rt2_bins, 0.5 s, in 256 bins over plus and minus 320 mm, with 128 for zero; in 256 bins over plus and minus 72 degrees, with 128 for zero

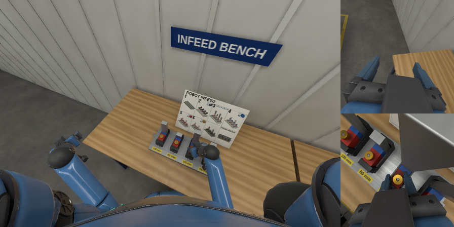R 405 -151 88, 46 20 -87, 39 -92 -1, 35. L 392 507 265, 59 55 -60, 71 -70 5, 94. Base. Camera 104 -2 851, 61 -2 -79, -3 -100 0

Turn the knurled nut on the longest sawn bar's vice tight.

0 128 128 128 128 128 146 255 128 128 128 128 128 128 0 128 128 128
